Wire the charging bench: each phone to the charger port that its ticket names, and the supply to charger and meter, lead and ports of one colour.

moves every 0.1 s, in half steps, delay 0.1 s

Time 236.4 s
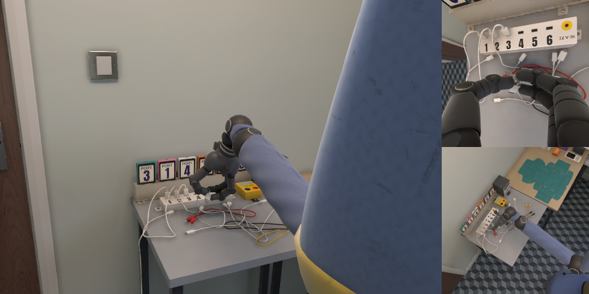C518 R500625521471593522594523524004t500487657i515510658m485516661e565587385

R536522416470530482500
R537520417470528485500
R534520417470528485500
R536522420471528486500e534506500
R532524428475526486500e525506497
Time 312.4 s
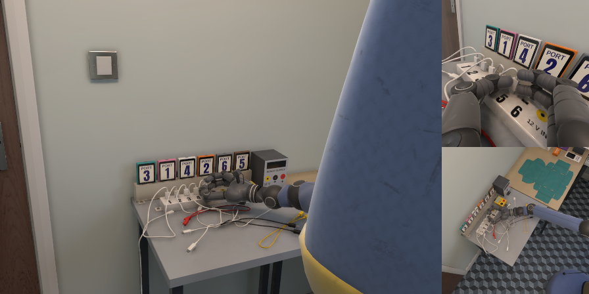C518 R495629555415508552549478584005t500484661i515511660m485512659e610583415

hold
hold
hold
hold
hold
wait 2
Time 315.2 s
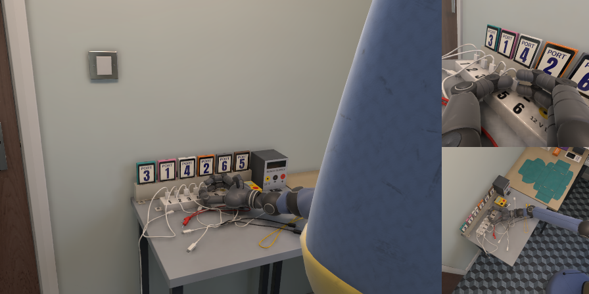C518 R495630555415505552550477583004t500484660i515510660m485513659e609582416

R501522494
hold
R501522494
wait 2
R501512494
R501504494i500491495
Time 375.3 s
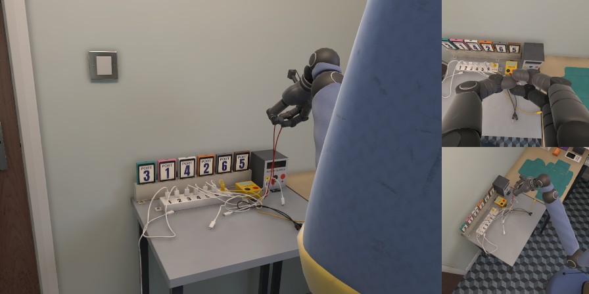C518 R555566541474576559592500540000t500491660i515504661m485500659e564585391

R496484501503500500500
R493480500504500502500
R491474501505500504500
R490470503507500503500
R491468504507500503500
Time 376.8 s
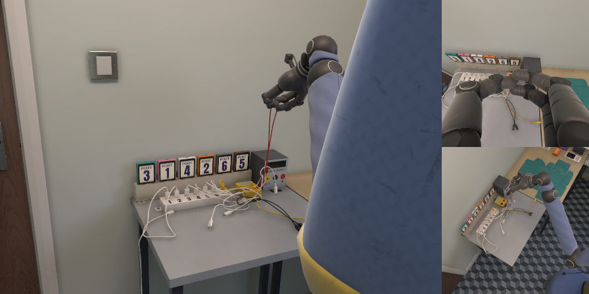C518 R551554544472569566592499540000t500491660i515504661m485500659e560583394

hold
hold
R499496496
hold
hold
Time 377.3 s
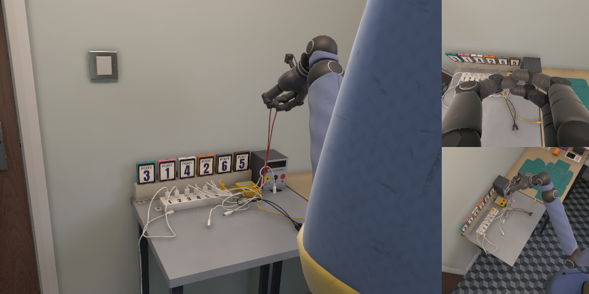C518 R551554544471569566592499540000t500491660i515504661m485500659e560583394

hold
hold
hold
hold
hold
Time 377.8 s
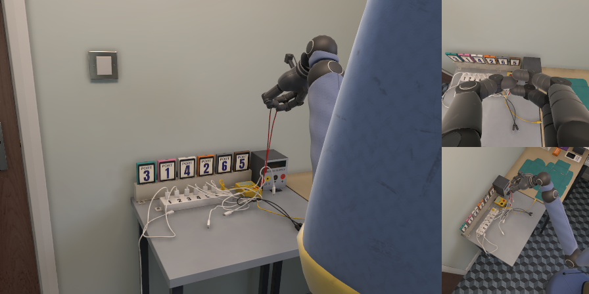C518 R551554544471569566592499540000t500491660i515504661m485500659e560583394

hold
hold
hold
hold
hold
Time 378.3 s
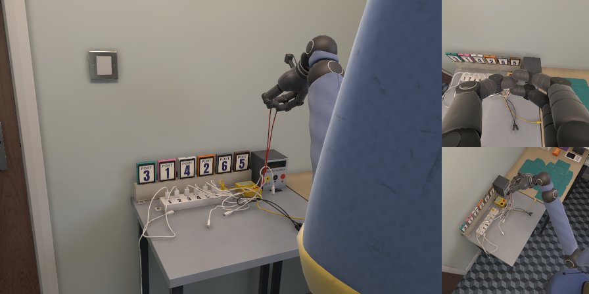C518 R551554544471570566592499540000t500491660i515504661m485500659e560583394

hold
R508500497497500500500
R518506497
R530514498494500499500
R539520497492500496500
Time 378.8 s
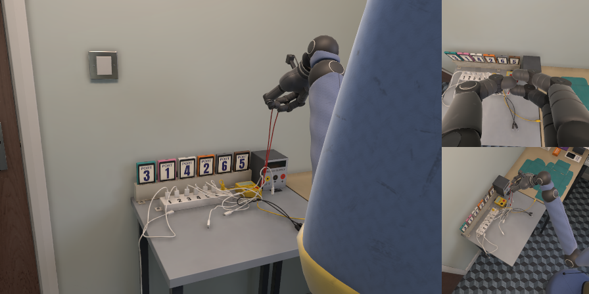C518 R554556544472571564592500540000t500491660i515504661m485500659e557582394

R552528497488500494500
R562534498485500493500
R563536499485500493500
R560536499485500493500
R559538500485500493500
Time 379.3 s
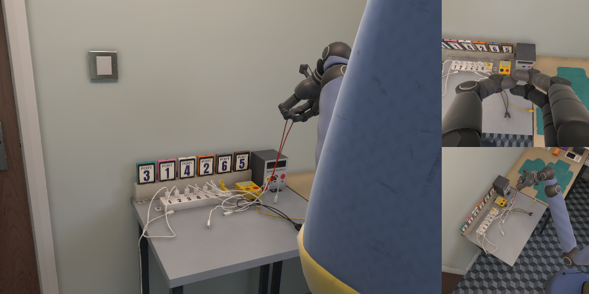C518 R569566544475580555591500540000t500491660i515504661m485500659e560582399

R553542502485500493500
R551548506484502492500
R546552509483502493500
R543556511483500493500
R540556515484500492500
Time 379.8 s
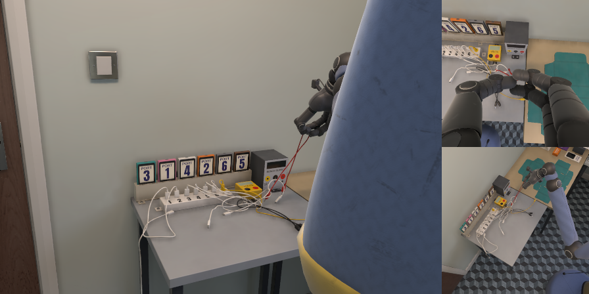C518 R581578546480587544592501540000t500491660i515504661m485500659e571583405

R543552519485500493500
R542550521485500493500
R543550523485500493500
R545550525487500492500
R546548526488500494500
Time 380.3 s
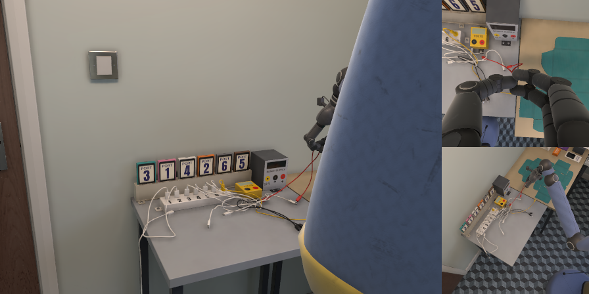C518 R593593552486594531592500540000t500491660i515504661m485500659e583582413

R544548528487500495500
R543548526487500495500
R543548526488500494500
R541550527488500494500
R541552527487500492500
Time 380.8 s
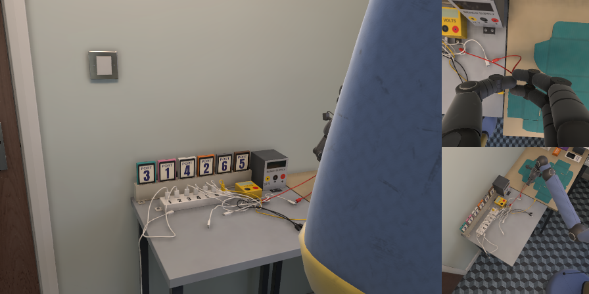C518 R604607560491598520592501540000t500491660i515504661m485500659e594579423

R539552527487500492500
R537552528488500494500
R535552529488500494500
R535552529488500494500
R532546524489500495500
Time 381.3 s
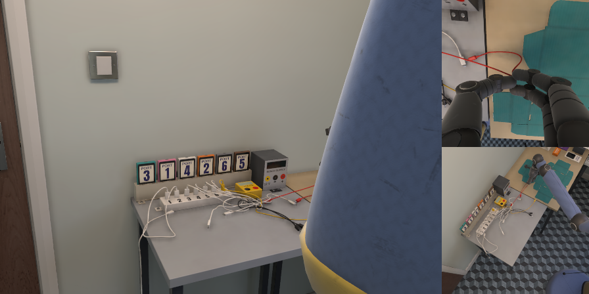C518 R615624569497600506592500540000t500491660i515504661m485500659e605572434

R527540520490500497500
R520526515495500496500
R513514508498500497500
R506504501499500498500
hold
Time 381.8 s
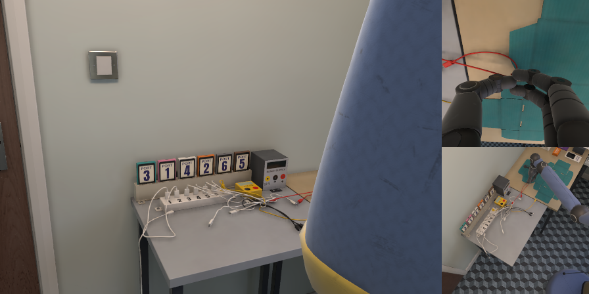C518 R620631572500600500592500540000t500491660i515504661m485500659e609567441

R500496497
hold
hold
hold
R501494492
R501490484
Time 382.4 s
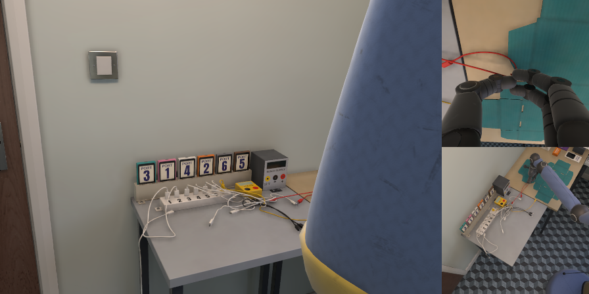C518 R620631572500600500592500540000t500491660i515504661m485500659e609568441

R503486476
R504482468
R506480457
R507480451
R506482449500504500500
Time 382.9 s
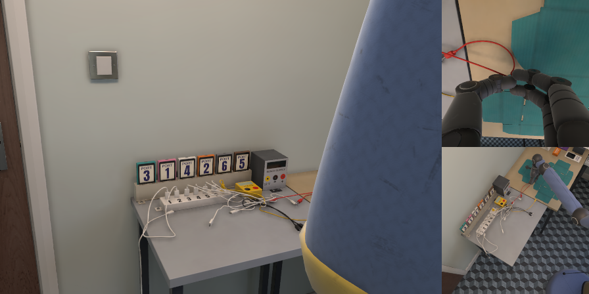C518 R621628565500600500592500540000t500491660i515504661m485500659e609573432

R504486450500508500500
R502490447500510500500
R501494446500512500500
R501496446499516498500e494518465
R501498446497516500500e494518465
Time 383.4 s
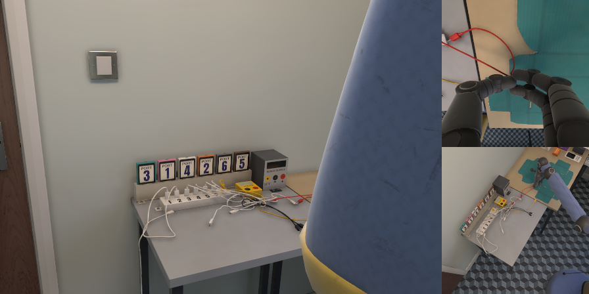C518 R622626552500600501595500532000t500491660i515504661m485500659e608580420

R501496446498516501500e497518465
R499496447498516501500e501518463
R501496453499514498500e501514467
R498498460499512498500e500510473
R501498470500508500500e502506482
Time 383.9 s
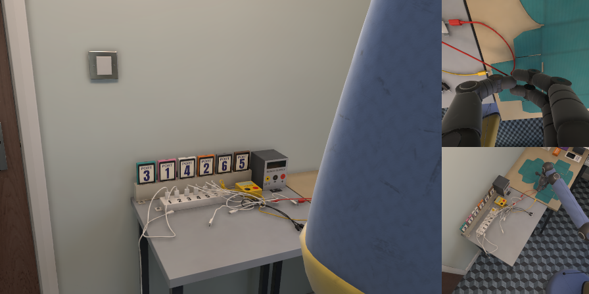C518 R622626539500600501598500519000t500491660i515504661m485500659e607585409

R500498480500506500500
R499496488
hold
R500496497
hold
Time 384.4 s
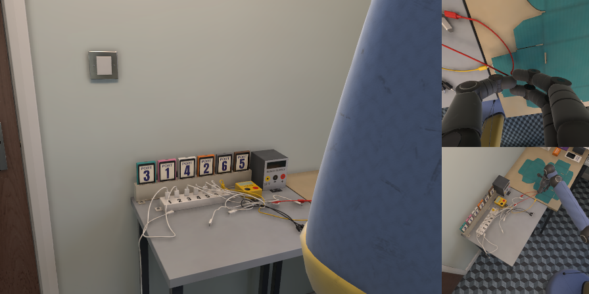C518 R622626535500600501599500515000t500491660i515504661m485500659e607586406

hold
hold
hold
R497500502499498498500
R495506511500496497500
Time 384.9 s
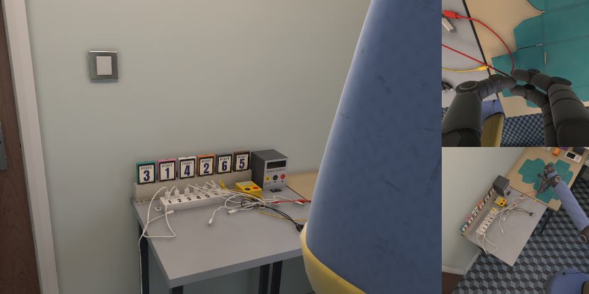C518 R621626536501600500599499516000t500491660i515504661m485500659e608586407

R489512523503494493500
R486518532505494489500
R481524543504490485500
R478528548504488485500
R477530551504488485500
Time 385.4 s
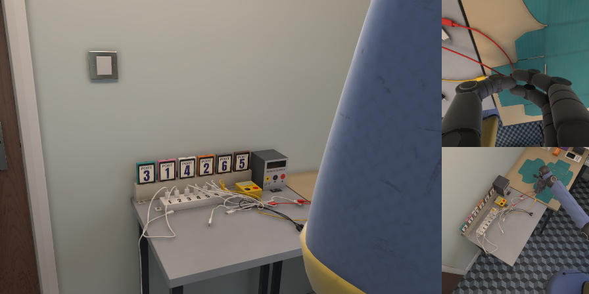C518 R618631544510600502597490522000t500491660i515504661m485500659e615583413

R477530551507488485500
R479526547505490487500
R482520537505490489500
R487512526504492492500
R492508516
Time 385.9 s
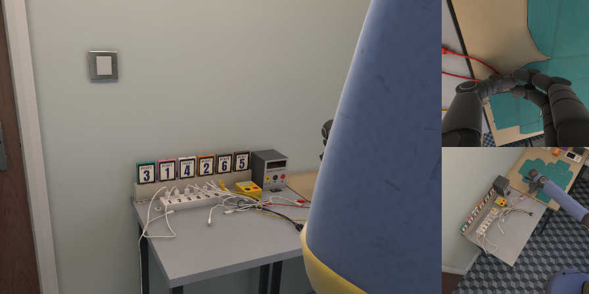C518 R613639556522597506593477530000t500491660i515504661m485500659e621577423

R496500508503498498500t500499498i500503499m500506502
Rt500483503i500521504m500518505
Rt500472505i500533505m500534507
R500496497501500502500t500472505
Ri500519501m500523502
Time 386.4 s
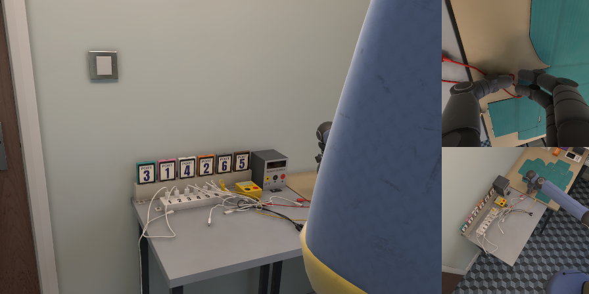C518 R613640558524597508592475531028t500473663i515525665m485522664e622577424

Rt500490501i500508500
Rt500492501m500505500
hold
Rt500493501
R500500497
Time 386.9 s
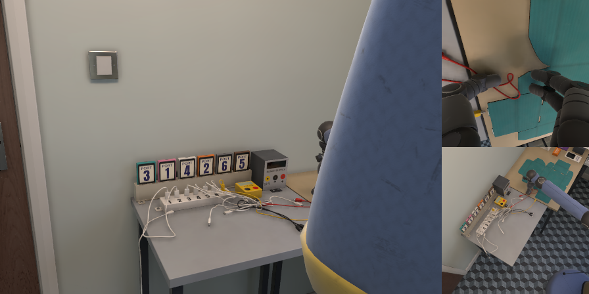C518 R613640558523597508592476531053t500462662i515538665m485538665e621577424

R510498500
R520494503t500495502
R526484506
R527472507498500501500t500500502
R525454507495500513500t500502501
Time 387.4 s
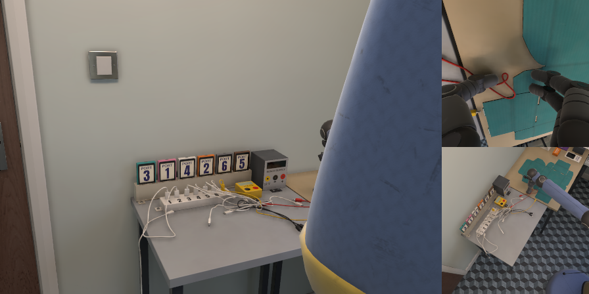C518 R617638560523597508592476531059t500456664i515538665m485538665e622576425

R519442506491500526500t500504500
R511440502490500531500
R504448499491500529500
R499468498493500517500
R499486498
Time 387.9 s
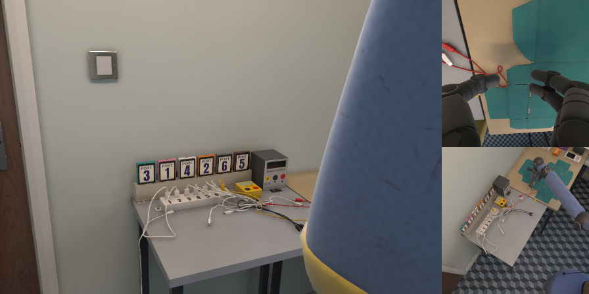C518 R620626561500600501595500532055t500460664i515538665m485538665e608575430

hold
hold
hold
hold
hold
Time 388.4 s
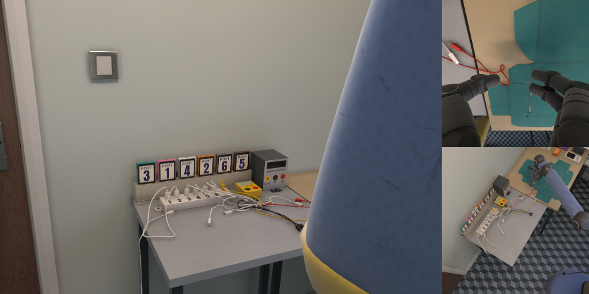C518 R620625561500600500595500532055t500460664i515538665m485538665e608574431

R488490496500496500500t500503497i500496495m500496495
R473484493500488500500t500512495i500488495m500488495
R450480489500476500500
R431480483500466500500t500509497i500490498m500490498
R413482481500452500500m500494499
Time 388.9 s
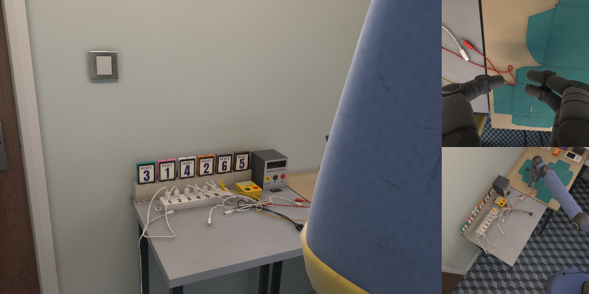C518 R610622559500600500588500547033t500471659i515527660m485527661e604575429

R399486479501442502500i500495500m500494500
R391490477501436502500t500504500i500495500m500495500
R391492477501434502500t500503500i500500499m500500499
R391494477500432500500t500505499i500499499m500499499e442494502
R393498478498434501500t500504500i500498500m500499500e443492503
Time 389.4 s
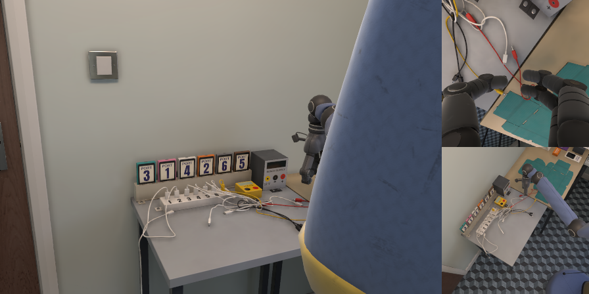C518 R583621554501600500549499587024t500476658i515522659m485522660e591577426

R402504479498438501500t500500499i500499500m500499500e452492502
R414512483500446503500t500502499i500496499m500496499
R438526485500458503500t500499500i500499500m500499500
R457538489501470502500t500503499i500498499m500498499
R477546492500482500500t500500501i500500501m500500501
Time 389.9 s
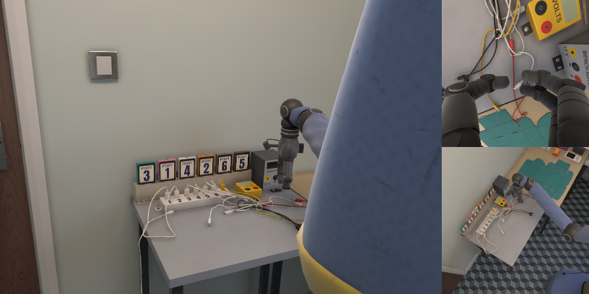C518 R563627550501600500506500600019t500478658i515519659m485519659e583576424

R492546496t500503500i500498500m500498500
R500536497500498503500t500500501i500500501m500500501
R502522496501498502500
R500506497
Rm500501500
